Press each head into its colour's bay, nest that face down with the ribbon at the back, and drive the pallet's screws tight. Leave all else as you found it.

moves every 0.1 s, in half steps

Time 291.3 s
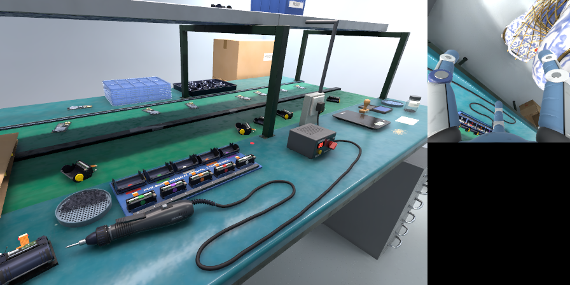C526 R627559338500600499444499417142t500418647i571541647m429541647e630471261

hold
R500494500
R500484500e500484500
R500468500e498466502
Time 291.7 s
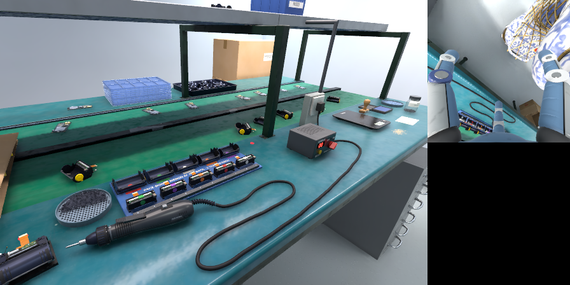C526 R627557338500600499444499417142t500418647i571541647m429541647e631470261

R500454500e500456500
R500444500e504458496
R500450500e502458498
R500456500e500458500
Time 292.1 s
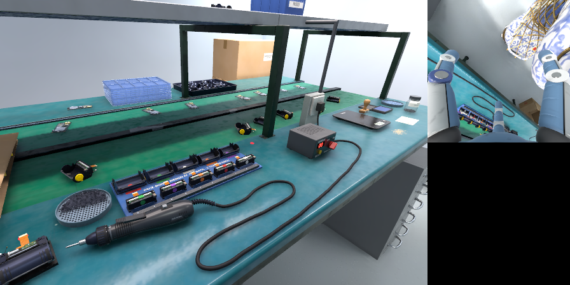C526 R627547338500600499444499417142t500418647i571541647m429541647e631461260

R500462500e500458502
R500460500e500458500
R500460500e498456500
R500460500e498456500
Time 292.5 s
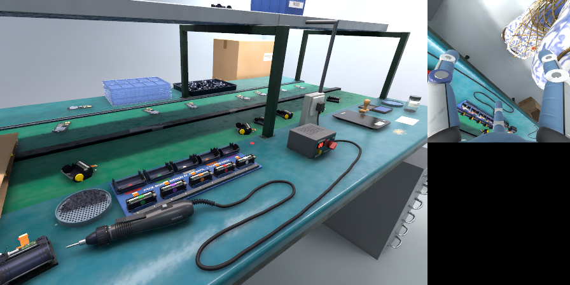C526 R627538338500600499444499417142t500418647i571541647m429541647e631452260

R500466500e498456504
R500480500e496468504
hold
hold
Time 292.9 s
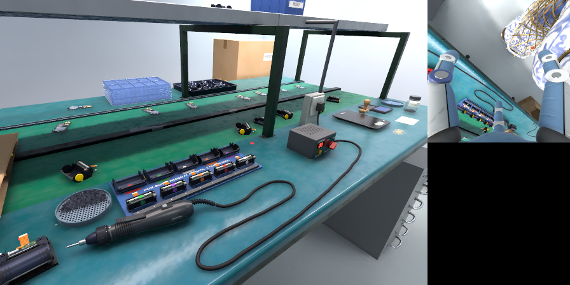C526 R627534338500600499444499417142t500418647i571541647m429541647e630446261

hold
hold
hold
B502501499
B508503495
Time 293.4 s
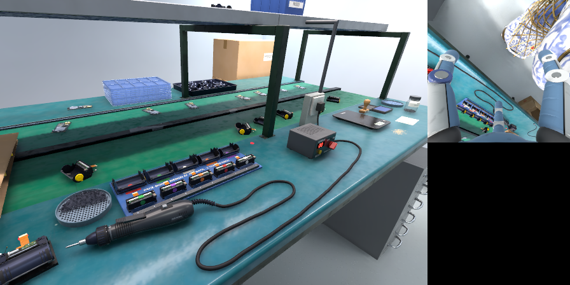C526 R627534338500600499444499417142t500418647i571541647m429541647e630446261

B516505490
B524508484
B532511480
B538513476
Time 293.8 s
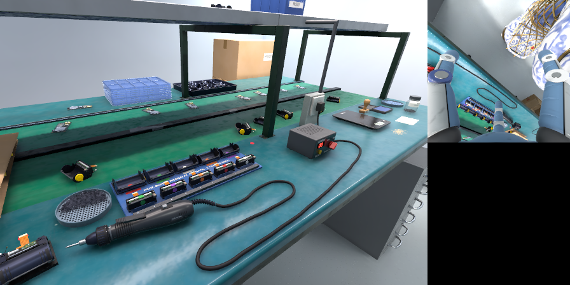C526 R620534341500600499440499420142t500418647i571541647m429541647e621446263

B543514472
B547515469
B550516468
B552517467
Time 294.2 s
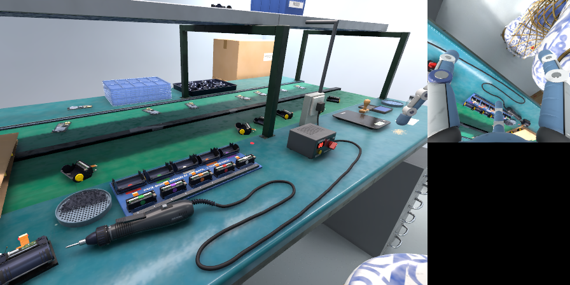C526 R607534347500600499433499426142t500418647i571541647m429541647e602446270

B552517467
B551517468
B548516470
B543514472
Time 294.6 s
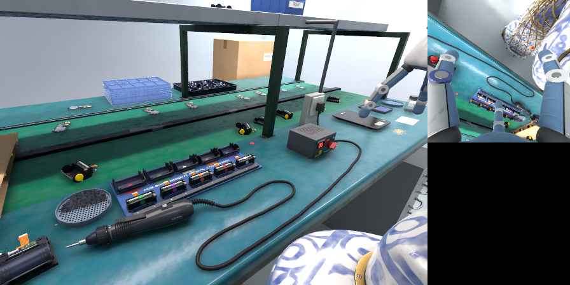C526 R594534355500600499426499432142t500418647i571541647m429541647e582446278

B538512475
B533511479
B526509483
B518506488
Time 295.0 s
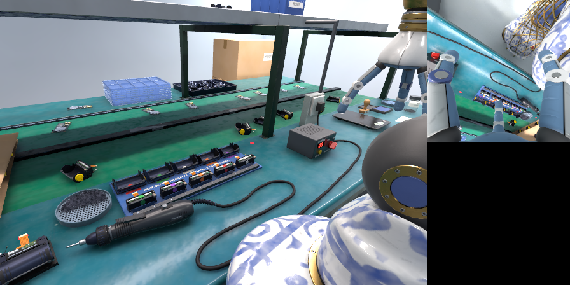C526 R587534360500600499423499437142t500418647i571541647m429541647e569446285

B510503494
hold
hold
hold
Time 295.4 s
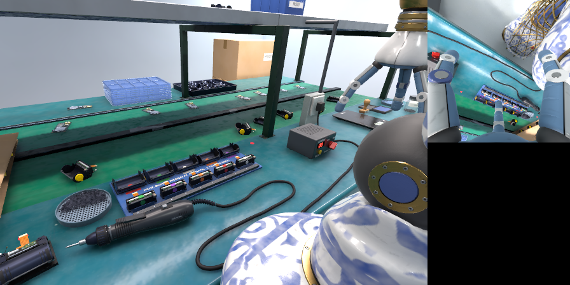C526 R587534361500600499422499437142t500418647i571541647m429541647e567446286

hold
hold
hold
R464506502500516500500t500503500i498499500m502499500
R428512505500532500500t500508500i493496500m507496500
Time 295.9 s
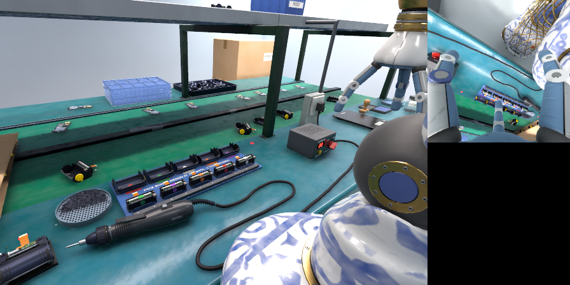C526 R586534361500600499422499438142t500418647i571541647m429541647e566446286

R404516505500540500500t500512500i490494500m510494500
R398518505500542502500t500511500i491495500m509495500
R394518505500546502500t500508500i491495500m509495500
R390518506500546502500t500506500i491495500m509495500
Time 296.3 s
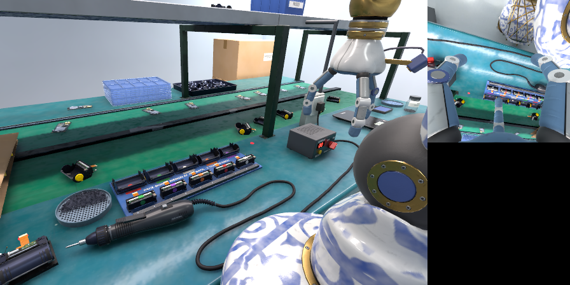C526 R563538362500600499405500468120t500432647i559534647m441534647e564445287

R392518505500546502500t500505500i491495500m509495500
R392518505502546502500t500505500i491495500m509495500
R392518505502546504500t500506500i491495500m509495500
R390518506500546504500t500507500i491494500m509494500
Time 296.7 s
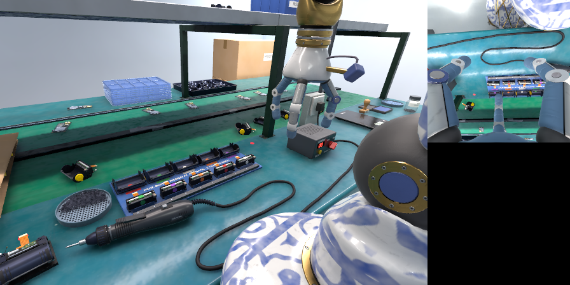C526 R541542362501600500400501500099t500439647i548528647m452528647e559444291

R392518505500546504500t500508500i491494500m510494500
R392518505500546502500t500508500i490494500m510494500
R392518505500546502500t500508500i490494500m510494500
R390518506500546502500t500508500i489494500m511494500
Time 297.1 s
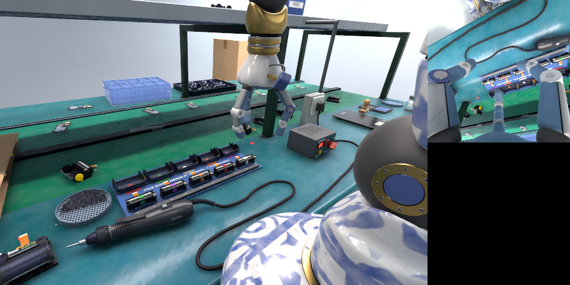C526 R519546363501600500406501533075t500449647i537521647m463521647e551444300

R390518506500546504500t500509500i489494500m511494500
R394518505500546504500t500512500i489494500m511494500
R394518505500546504500t500512499i495497499m505497499
R394518505500544502500t500513499i496498499m504498499
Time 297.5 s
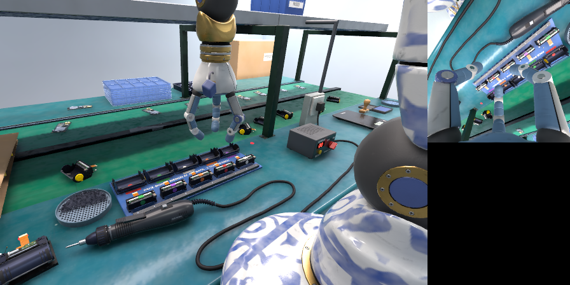C526 R497550364501600499422501563049t500461647i526515647m475515647e540445309

R408516504500538502500t500504499i497499499m503499499
R422514503502532502500t500505499i490494497m510494497
R446508504502524502500t500501500i499499500m501499500
R466504502500516502500t500504501
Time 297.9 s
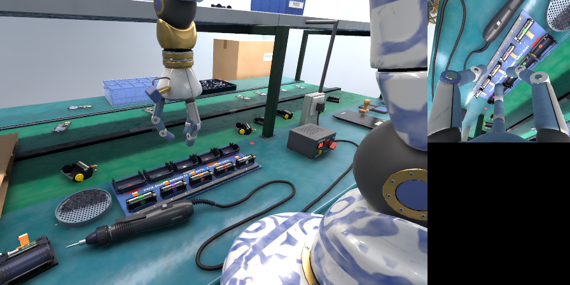C526 R481553365501600500439501579035t500469646i520511645m481511645e530449315

R484502501t500503501
Rt500504500
Rt500508497i490494496m510494496
Rt500502500i500500501m499501500
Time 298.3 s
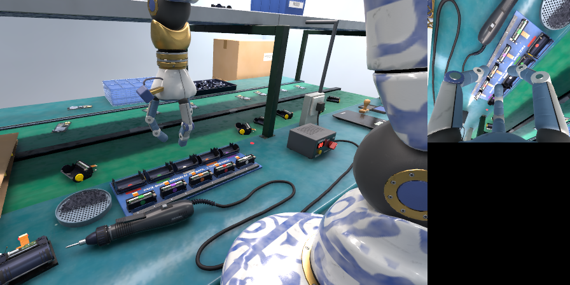C526 R479554365500600500442500581035t500473646i522512646m479512646e529449316

Ri502501501
hold
hold
R488534505
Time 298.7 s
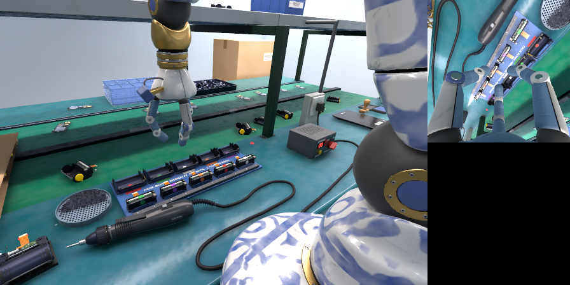C526 R479554365500600500441500581037t500473647i523513647m477513646e529449316

R475570510
R469592514
R471594514502502502500
R479586510
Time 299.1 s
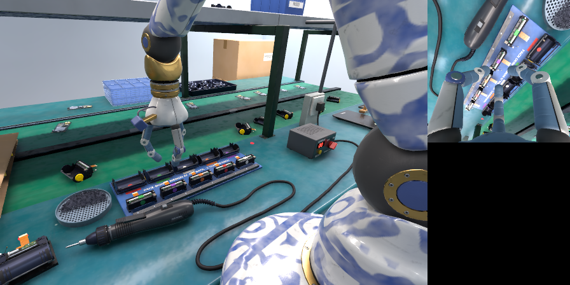C526 R474571367500600500442500581038t500473647i523513647m477514646e518455324

R484574505
R492556503
R498534500
R502516500
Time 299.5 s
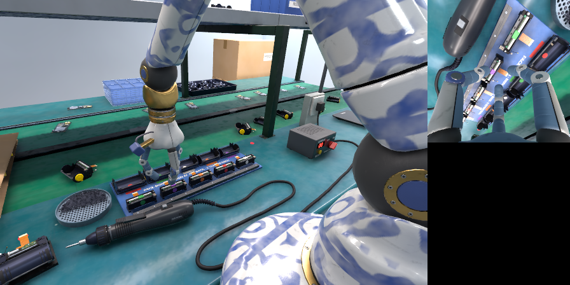C526 R471583368500600500442500582038t500473647i523513647m477514646e512461329

hold
hold
hold
hold
R500516498t500501500i499500500
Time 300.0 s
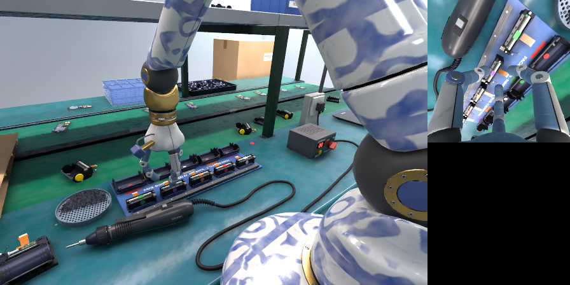C526 R472584368500600501442499582038t500473647i523513647m477514646e512461329

R502532498498498500500t500504499i495497498m504497499
R502534498t500502500i498499500m501499501
R500522500500500500500t500502500i498499500m501499500
R500510500t500504498i495497498m505497498
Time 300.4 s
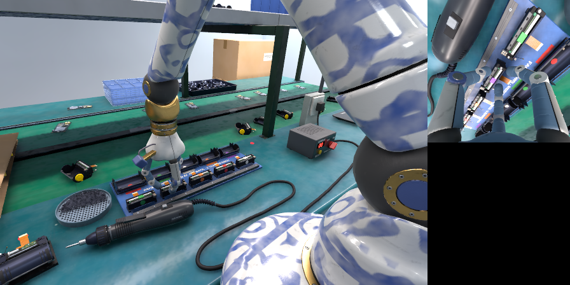C526 R472590368500600500442500581033t500476646i521512646m478512646e509464332

R500504500t500499500i500500501m501500500
Ri501501501
hold
Rt500501501i498499500m501499501
Rt500504501i495497500m503498501
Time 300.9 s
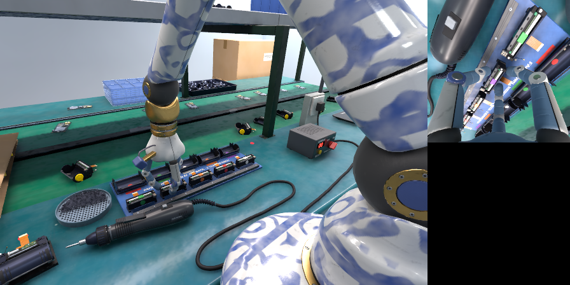C526 R472590368500600500442500581032t500475646i520512647m479512646e509464332

R500502500t500505500m504498500
Rt500506500i496497500m505497500
Rt500502499i498499499m502499499
Rt500505498i495497497m505496497
